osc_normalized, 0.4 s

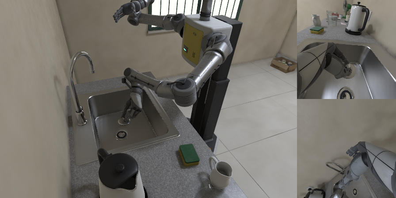R 521 -129 1351, 45 85 -29, 85 -50 -17, 104, tips 9 -10 133, 25 112 135, 7 113 135, -11 113 131. L 656 270 927, 66 13 -74, 19 -98 0, 6, tips 16 -34 134, 17 -64 135, 7 -48 68, -11 -47 60. Camera 806 1040 1641, -28 -75 -60, -94 35 1

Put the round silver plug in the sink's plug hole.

[0.000, -0.002, 0.000, 0.000, 0.000, 0.000, -1.00, 0.000, 0.000, 0.000, 0.000, 0.000, 0.000, 0.000, 0.000, 0.000, 0.000, 0.000, 0.000, 0.057, -0.255, -0.496, -0.003, -0.002, 0.006, 1.00, 0.000, 0.000, 0.000, 0.000, 0.000, 0.000, 0.000, 0.000, 0.000, 0.000, 0.000, 0.000]
